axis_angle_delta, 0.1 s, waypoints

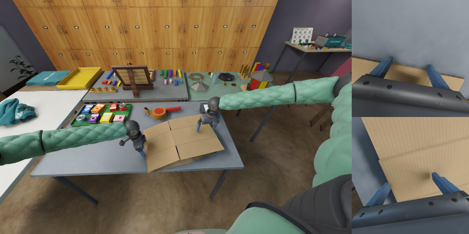R 647 -403 80, 0 12 -99, 6 99 12, 110. L 670 25 13, -1 -14 -99, 100 -5 0, 90. Base. Camera 142 -28 751, 69 -22 -68, -31 -95 0

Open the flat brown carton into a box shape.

right position: 0.0 1.1 3.7; rotation: 0.99 -0.15 0.08 1.8
left position: 0.0 -0.6 0.0; rotation: -1.00 0.06 0.00 6.1
base: 0.0 -0.1 0.0
